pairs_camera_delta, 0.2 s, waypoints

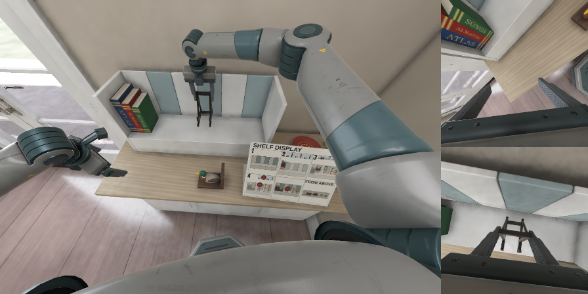R -83 -247 740, 1 39 92, 100 4 -3, 74. L -432 59 575, -19 23 95, 76 65 -1, 128. Base. Camera 1524, 0 -61 -79

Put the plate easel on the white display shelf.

R: position x=-39 y=+18 z=+37 rotation rx=+0.4 ry=+0.6 rz=+0.6 grip=-10 | L: position x=+0 y=+0 z=+0 | base forward=+0 left=+0 turn_left=+0.0
